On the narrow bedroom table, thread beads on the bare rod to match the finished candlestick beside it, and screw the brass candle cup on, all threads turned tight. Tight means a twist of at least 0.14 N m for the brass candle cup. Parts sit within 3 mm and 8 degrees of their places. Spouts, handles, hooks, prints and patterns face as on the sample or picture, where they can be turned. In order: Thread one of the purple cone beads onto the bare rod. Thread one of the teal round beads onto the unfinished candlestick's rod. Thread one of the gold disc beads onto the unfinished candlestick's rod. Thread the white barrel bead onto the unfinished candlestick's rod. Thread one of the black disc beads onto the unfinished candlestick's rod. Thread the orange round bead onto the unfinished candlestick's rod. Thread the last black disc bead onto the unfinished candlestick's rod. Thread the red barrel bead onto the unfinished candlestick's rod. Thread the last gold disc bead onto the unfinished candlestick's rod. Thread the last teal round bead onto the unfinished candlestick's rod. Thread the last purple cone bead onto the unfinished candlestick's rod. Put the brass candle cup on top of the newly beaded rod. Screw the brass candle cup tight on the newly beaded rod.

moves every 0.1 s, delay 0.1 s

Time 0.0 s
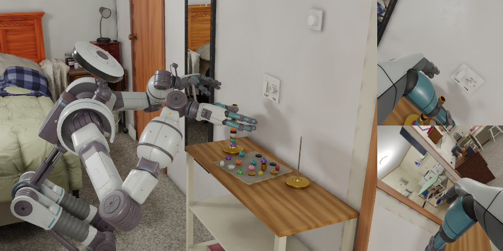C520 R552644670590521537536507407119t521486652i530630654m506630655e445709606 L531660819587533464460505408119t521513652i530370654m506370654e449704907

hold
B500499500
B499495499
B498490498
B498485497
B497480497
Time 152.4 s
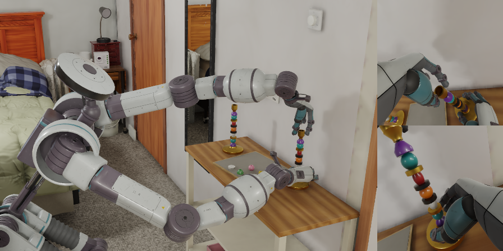C520 R623732724510556582599487496058t522519654i530598655m506597655e497729619 L621679724500600500434500425005t502460653i541425655m509445587e497644747

Lt516508500i485493500
Rm499500500 Lt511501500i490500500
Lt506492499i496508499
Lt503485497i500515497
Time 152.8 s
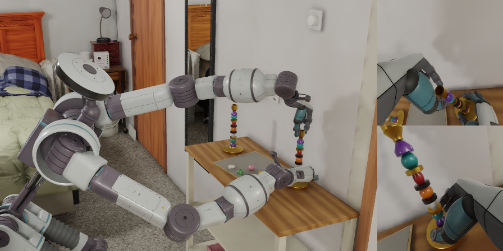C520 R623732725511556582599487496058t522519653i530598655m506597654e497729619 L621679724500600500434500425015t520467654i524418655m509445587e497644747

Rt497502500 Lt499486497i502516497
Lt498487497
Rm499501500 Lt498486497i504515496
Lt497485497
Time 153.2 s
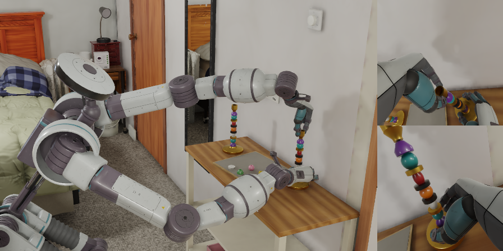C520 R623732725510556582599487496058t522519653i530598655m506597654e497729619 L621679724500600500434500425011t519463653i524420655m509445587e497644747

Lt497484497i505516495
Lt498483497i505517495
Lt499483497i504517495
Rt497501500 Lt501483498i502518496
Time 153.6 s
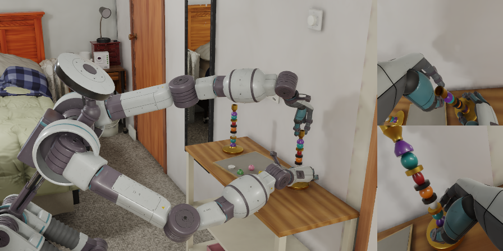C520 R623732725510556582599487496058t522519653i530598655m506597654e497729619 L621679723500600500434500425005t509459653i534423655m509445587e497644747

Lt502483498
Lt497497500i503504499
Lt496500500i503501499
Lt495502500i504499499
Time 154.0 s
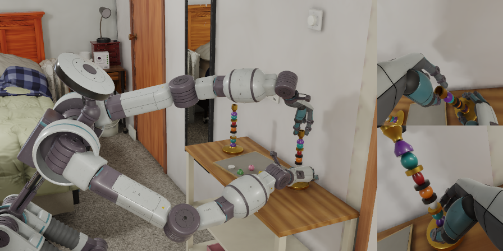C520 R623732725510556582599487496058t522519653i530598655m506597654e497729619 L621679723500600500434500425000t504456653i539427655m509445587e497644747

Lt498504500i501497500
Rm500501501 Lt505508500i495493500
Lt513510500i488491500
Rt497500499 Lt517509500i485492500
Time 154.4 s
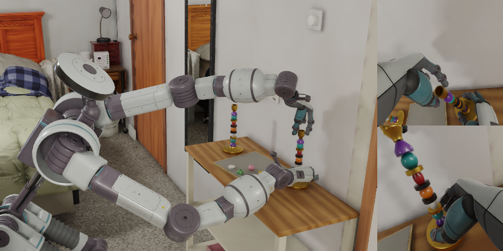C520 R623732724510556582599487496058t522519653i530598655m506597654e497729619 L621679724500600500434500425011t508463653i536420655m509445587e497644747

Lt513504500i488497500
Lt508496499i494505499
Lt504488498i499513498
Lt502484497i501516497
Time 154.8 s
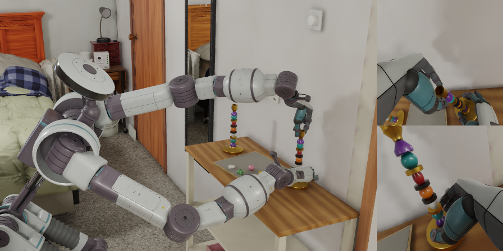C520 R623732724511556582599487496059t522518653i530598655m506597654e497729619 L621679724500600500434500425013t521465653i524419654m509445587e497644747

Rm499502500 Lt498486497i502515497
Li503515496
Lt497486497i504515496
Rm499502501 Lt497485497i505516495
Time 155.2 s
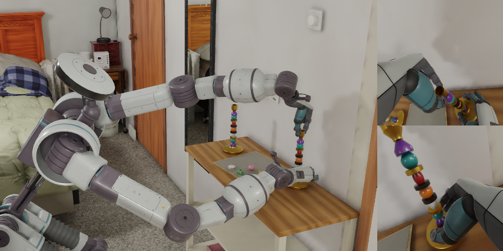C520 R623732725511556582599487496059t522518653i530598655m506597654e497729619 L621679724500600500434500425011t518463653i525420655m509445587e497644747

Rt497500501 Lt497484497i505517495
Lt498483497i505517495
Lt500482498i503518496
Rt496500500 Lt501483499i500518496
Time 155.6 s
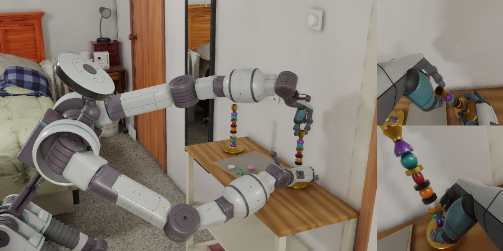C520 R623732724510556582599487496059t522519654i530598655m506598655e497729619 L621679723500600500434500425005t509459653i535424655m509445587e497644747

Lt504484499
Lt497499500i503502499
Rm499501500 Lt496503500i505499499
hold
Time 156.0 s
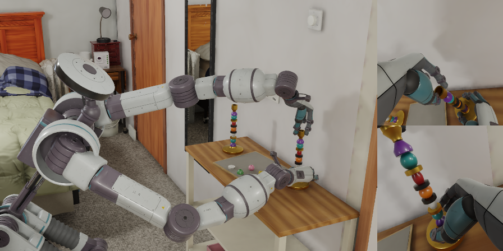C520 R623732724510556582599487496059t522519654i530598655m506598655e497729619 L621679723500600500434500425000t503455653i540428655m509445587e497644747

Lt502506500i498495500
Rt496499499 Lt509509500i490491500
Lt516510500i485491500
Lt515508500i486494500
